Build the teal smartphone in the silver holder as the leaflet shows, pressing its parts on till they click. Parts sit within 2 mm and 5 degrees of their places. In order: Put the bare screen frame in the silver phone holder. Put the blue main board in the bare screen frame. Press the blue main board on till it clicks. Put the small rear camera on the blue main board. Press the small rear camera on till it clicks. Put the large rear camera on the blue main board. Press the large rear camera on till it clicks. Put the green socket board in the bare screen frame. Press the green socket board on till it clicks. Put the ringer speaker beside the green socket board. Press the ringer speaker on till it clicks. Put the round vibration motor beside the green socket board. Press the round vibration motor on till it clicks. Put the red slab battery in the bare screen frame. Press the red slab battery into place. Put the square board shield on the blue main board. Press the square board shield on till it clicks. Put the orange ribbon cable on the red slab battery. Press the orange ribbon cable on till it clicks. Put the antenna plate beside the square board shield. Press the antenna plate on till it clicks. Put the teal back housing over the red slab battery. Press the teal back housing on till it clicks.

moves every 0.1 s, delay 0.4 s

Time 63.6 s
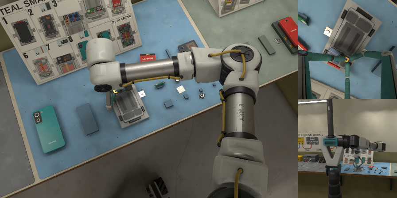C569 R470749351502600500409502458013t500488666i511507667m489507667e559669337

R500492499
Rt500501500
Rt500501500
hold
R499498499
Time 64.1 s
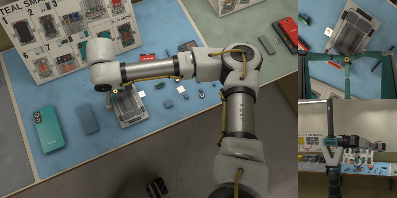C569 R470748351503600500409502458015t500485668i512507667m488507667e559668337

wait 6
R500499499500500501500t500505500i496498500m504498500
R501499499
R502498499500500502500t500505500i496498500m504498500
R502499499t500505500i496498500m504498500
R501501499t500505500i496498500m504497500
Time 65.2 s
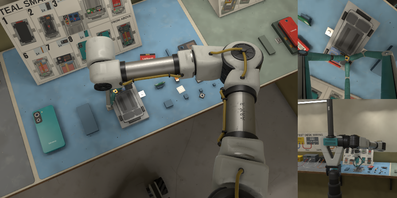C569 R470747351502600500409502458015t500486668i512507667m488507667e559667338

R500504499500500501500t500505500i496498500m504497500
R500506499t500501500i499499500m501499500
R500508498t500503498i497498498m503498498
R500509498t500507495i491494494m509495494
R499511498t500517488i480488485m520488485
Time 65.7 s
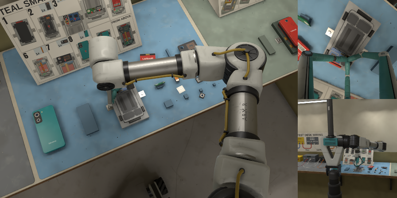C569 R471747351500600500409500458000t500495668i506504668m494504668e561667337

R499512498t500525480i470482474m530483474
R499513498t500526480i470482474m530482474
R499512498t500525481
Ri470482476m530482476
hold
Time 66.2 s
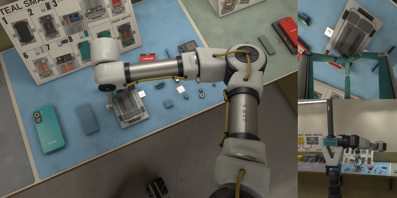C569 R471749352499600500409500458000t500497665i504503665m496503665e561668337

Rm530482477
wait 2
R499505498
R500498497t500524482i470482477
R505486497t500515489i479487485m521487485
R514475497500499499500t500499499i496497497m504497497
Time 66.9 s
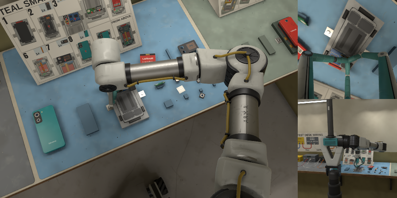C569 R471750352499600500409499458000t500498663i504503664m496503664e561669337

R531473497501498500500t500486503i510505502m490505502
R549482496501496500500t500486504i511507503m489507503
R560492497500496500500t500489503
R565496497500495500500
R566498497500495499500e558485473
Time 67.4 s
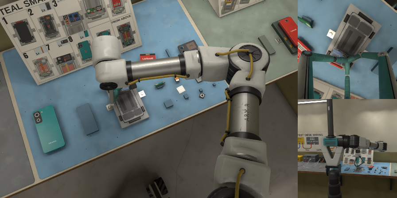C569 R473745351500600500409500458000t500495664i504502665m495502665e563667337

R566499496500495499500i501500500
R565499496500495499500
R566498496499495500500
R566498496499495500500
R566498496500495500500
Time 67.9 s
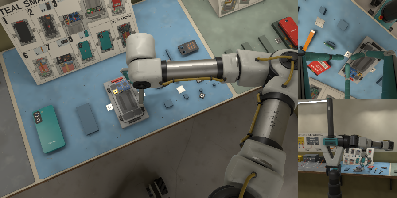C569 R498742351499600501412500452023t500482667i515509668m485509668e585662329

R565499496500495499500
R565499496500495499500
R561499497500496499500
R555499497500496500500
R540501497
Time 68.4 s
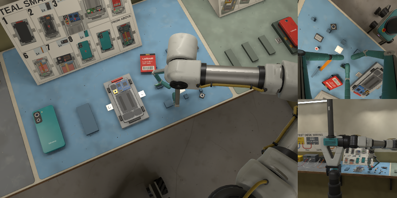C569 R525742351499600500416499446023t500482667i516509668m485509668e606656315

R526503498
R513503498500499499500
hold
hold
hold
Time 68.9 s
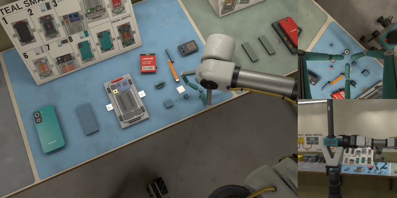C569 R548743350499600500419499441023t500482667i516509668m485509668e620649299

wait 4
R498503499
R498509498
R497517497
R497523497
R497521497
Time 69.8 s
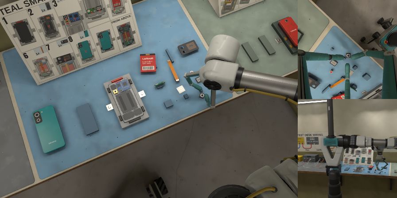C569 R550744350500600500419500441023t500482667i516509668m485509668e622648297

R499516498
R499509498
hold
hold
hold
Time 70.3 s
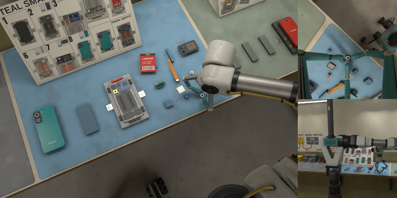C569 R549750350500600500419500441023t500482667i516509668m485509668e620650298

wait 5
R500500499t500503500i497498500m502498500
Rt500505500i495497500m504497500
Rm504497500
R499499499t500500499i499499499m501500499
Rt500502498i496498497m503498497
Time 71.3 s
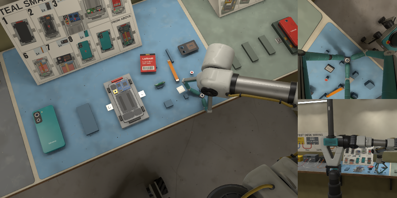C569 R549753349500600500419500441023t500482667i516509668m485509668e620651299

hold
Rt500503499i496498498m504498499
hold
hold
hold
R500496499
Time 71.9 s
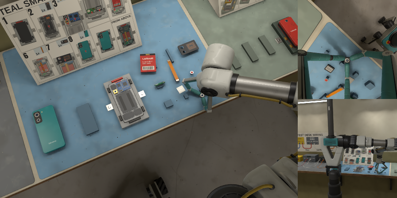C569 R549753349500600500419500441016t500486666i513507667m487507666e620651299

R500493499
R500488499
R497485498
R489481499500502500500
R477479501500505500500
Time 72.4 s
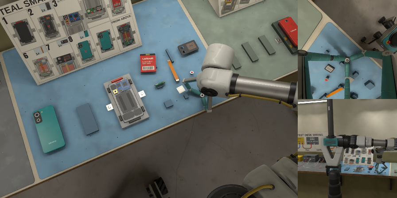C569 R549753349500600500419500441015t500487666i513507667m488507667e620651299

R460483503500510500500
R446489504500514500500e473512535
R437495505500516499500e466514542
R433497506500516499500
R432498505500517500500
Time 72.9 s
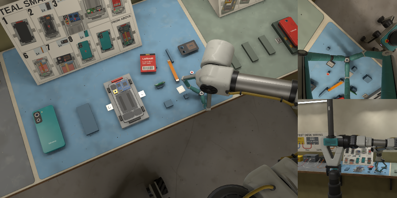C569 R547747349500600500418500442015t500487666i513507667m488507667e620650299

R432498505500517500500
R432498505500517500500
R431498505500517500500
R431499504500517500500
R431498504501517501500
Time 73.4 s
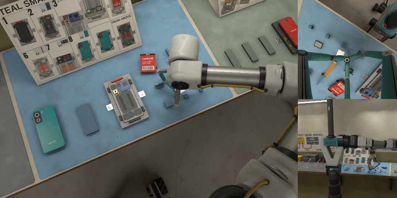C569 R522745352500600500408500461015t500487666i513507667m488507667e605656316

R432498505501517501500e444511525
R433498505501516501500e442509522
R438499505501515500500e443507519
R446501503500513500500
R463505501500509500500
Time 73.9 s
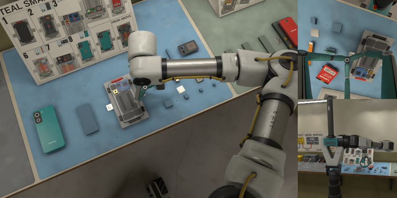C569 R495745354501600499401501484015t500487666i513507667m488507667e582663330

R480508500
R493507499
R498504499501501501500
Rt500502499i497498499m503498498
R500500499
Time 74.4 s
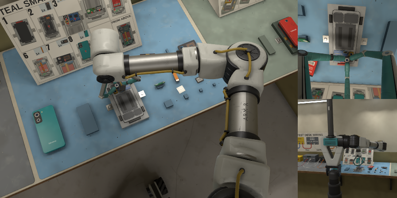C569 R471745355501600499400501504015t500487666i513507667m488507667e560667337

hold
hold
hold
hold
hold
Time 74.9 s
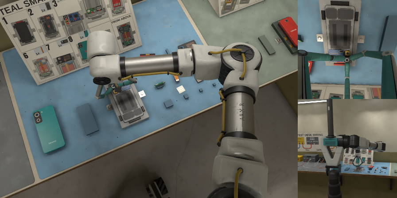C569 R469748356500600500400500507015t500487666i513507667m488507667e559668337

R499499499500501499500
hold
R498500499500502500500
R498501500500503500500
R499502499
R499502499
hold
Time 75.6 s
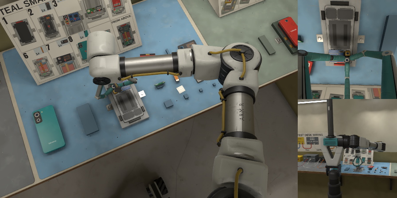C569 R469748356501600500400501507015t500487666i513507667m488506667e558668337

Ri498499499m502498499
Rt500501500i499500500m501499500
Rt500499500i501500500m499500500
Rt500498500i501501500m499501500
Ri502501500m498501500
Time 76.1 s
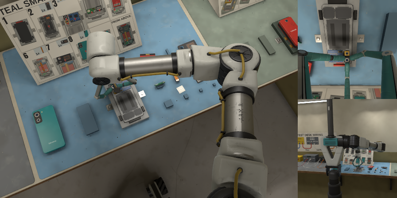C569 R469749356500600500400500510015t500487666i513507667m488507667e558669337

hold
Rt500499500
R499497499
R499496499t500499501m500501500
R499493499
R500492499
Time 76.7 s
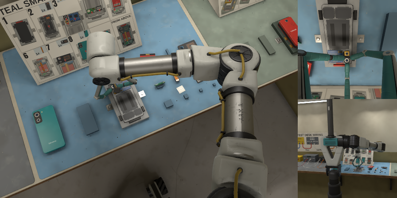C569 R469749356500600499400500510019t500485666i514508668m486507667e558669337

R500493499m499500500
hold
hold
hold
hold
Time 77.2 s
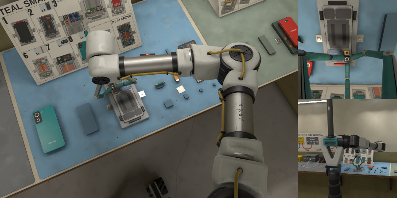C569 R468747356500600500400500510020t500483667i514508668m486508667e558668338

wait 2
R500500499500501500500t500499500i501501500m499501500
R500501499500503500500
R500502499500505500500
R500503499501506500500t500499500
R500504499
R500505498
R500503498500501500500
hold
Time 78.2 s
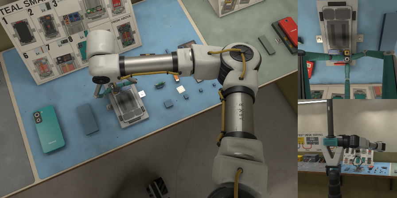C569 R469747356500600499401500513023t500483667i515509668m484509667e558668337

R500500499
Rt500505500i495497500m504498500
hold
Rt500505500m504497500
Rt500500499i498499499m501499499
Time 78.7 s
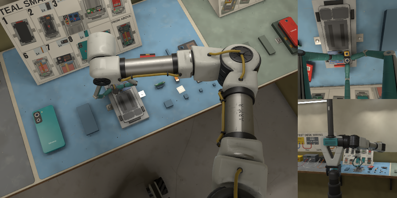C569 R469749356500600500401500516023t500482667i515509668m484509667e558669337

Rt500502498i496498497m504498497
hold
Rm503498498
hold
hold
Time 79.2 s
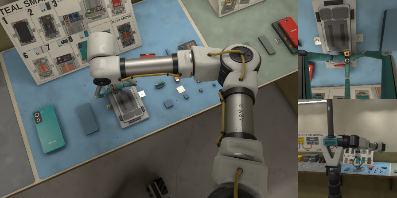C569 R469749356500600500401500516017t500485667i513507668m487508668e558669337

R500498499
R500496499
R500495499
R500494499
hold
hold
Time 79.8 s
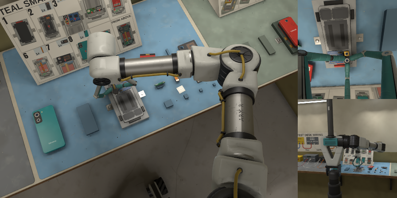C569 R469749356500600500401500516015t500487666i512507667m487507667e558669337

Rt500502499
Rm503499499
hold
hold
hold
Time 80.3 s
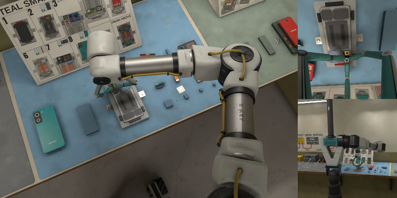C569 R469748356500600500401500516015t500486666i511507667m487507667e558669337

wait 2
R498500498500501500500i499499499m501498499
R497502498
R497503498
R498503499t500501500i499499500m501499500
R499502499
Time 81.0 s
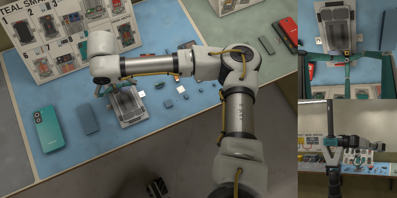C569 R469748356500600500401500516014t500487666i511507667m488507667e558669337

hold
Rt500501500i500500499m501500500
Rt500499500m499500500
Ri501501500m499501500
Rt500498500i501501500m498501500
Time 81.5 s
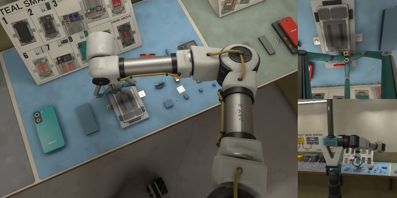C569 R468749356500600500402500517014t500486666i511506667m488507667e558670337

hold
hold
R500498498
R500496498
R500493499
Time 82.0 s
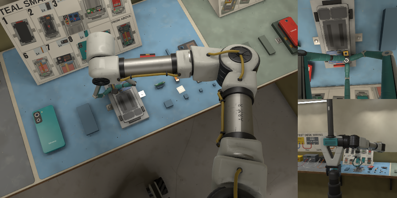C569 R468749356500600500402500517016t500486666i512507667m486507667e558670337

R500492499i501500500
R500493499t500499501i502501501
Rm500500501
hold
hold
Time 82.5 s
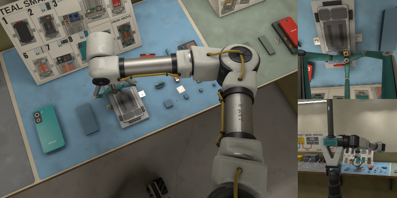C569 R468748356500600500402500517018t500485666i512507667m486508667e558669337

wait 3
Rt500504500i496498500m505498500
hold
Rt500505500i496498500m505498500
Rt500504500i496498500m504497500
Rt500504500i496498500m504497500
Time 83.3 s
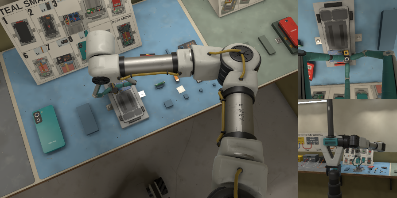C569 R468747356500600500402500517020t500484667i514508667m486508668e558669337

Rt500504500i496497500m504497500
Rt500504500i496497500m504498500
Rt500504500i496497500m504498500
Rt500505500i496498500
R500498500t500502498i496498497m504498497
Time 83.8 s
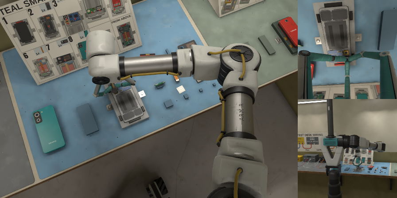C569 R468747356500600500402500517004t500491667i507505667m493504668e558669337

R500498500501500500500t500503498i495498497m505497497
R500498501t500503498i495497497
R500500500
R500502499
R500505499
R500507499
R500508499
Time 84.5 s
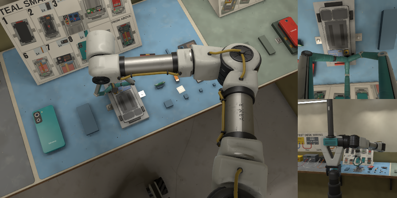C569 R468747356500600500402500517000t500494667i505503668m495502668e558669337

R500509499t500507496i490495494m511495494
R500512499t500517488i478488484m522488484
R500513499t500526479i469482472m532482472
R500513498t500526479i468482472m532481472
Rt500525481i469482475m532482474
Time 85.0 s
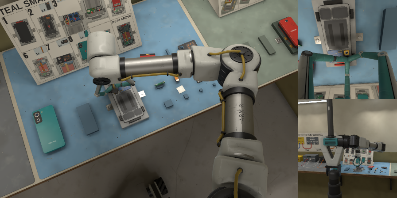C569 R469748356500600501402500517000t500495667i505503668m495502668e558669337

R500511498
hold
hold
R500505498
R500496498t500524482m531482476
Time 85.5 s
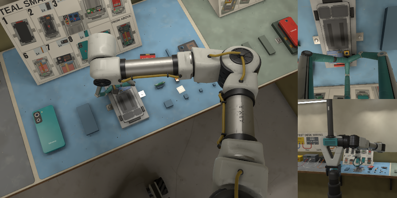C569 R468749357499600501402499517000t500497664i504502664m496502665e558670337

R501480498t500514489i480489485m521488485e502487503
R504463498t500492499i502501498m498501498
R519455497t500477503i518511502m481511502
R536459495500498500500t500495504i504503503m496503503
R553474494t500497504i505504504m495504504
R563486494499497500500t500497501i504502501m496503501
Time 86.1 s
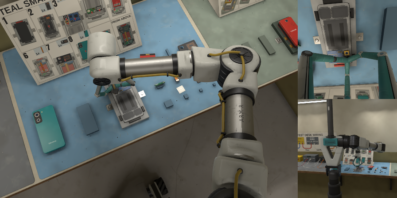C569 R469748356500600500402500517000t500497664i504502665m496502665e558670337

R568496492499497500500t500486500i512507500m488507500
R569499493499496500500t500483507i515509507m485509507
R565500493500496500500t500483522i515509522m485509522
R559500494t500485530i514508530m486508530
R544502495500498499500t500491521
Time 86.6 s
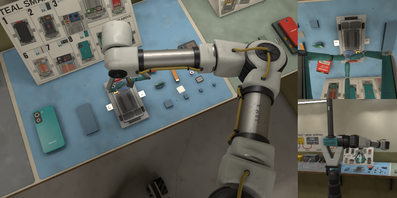C569 R483735356500600501401500515019t500484668i514508668m487508668e573662335

R529503496t500496509i504502510m496502510
R514503498
hold
hold
hold
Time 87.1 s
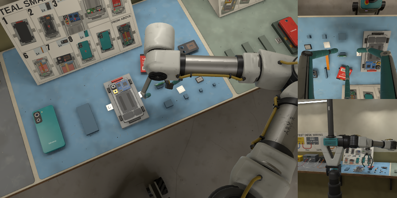C569 R509735354499600500401499511074t500457698i538522697m462522698e596658323

R500499498
hold
R500499498500499500500
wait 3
R500503498
R500507497e501499499
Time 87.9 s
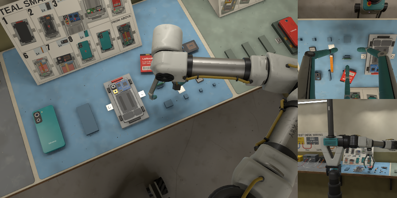C569 R513736354500600500401500510076t500456699i539522700m461522700e599658321

R500514496500501500500
R500517495
R501516495
R501512495
R501507495
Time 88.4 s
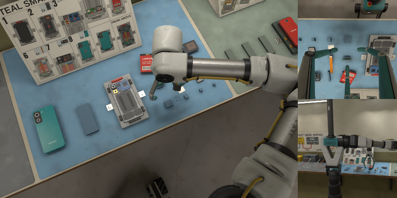C569 R513738353500600500400500509076t500456699i539522700m461522700e599658321

hold
R501500496
hold
R500497497
R500497497
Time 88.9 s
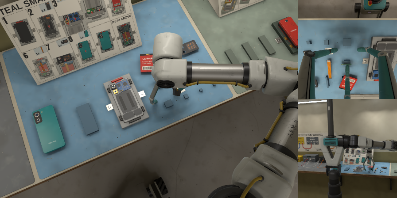C569 R514744352500600500401500510076t500456699i539522700m461522700e599659320

R500497497m501499499
R500497497
R500497497m502499499
R501497497m502499500
R501497497
